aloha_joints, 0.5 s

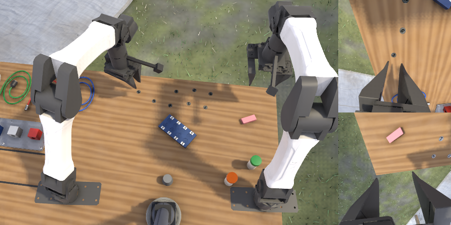R joints -1 21 78 78 89 1, 396 -298 127, 6 2 -100, 3 100 2, 75. L joints 20 33 75 73 88 86, 425 112 62, -3 -2 -100, -91 42 2, 26. Camera -74 -31 868, 44 3 -90, 4 -100 -2
[0.356, 0.579, 1.315, 1.268, 1.543, 1.498, 0.35, -0.010, 0.363, 1.364, 1.355, 1.547, 0.021, 1.00]

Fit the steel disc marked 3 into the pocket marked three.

[0.366, 0.577, 1.430, 1.134, 1.559, 1.508, 0.27, -0.010, 0.363, 1.364, 1.355, 1.547, 0.021, 1.00]
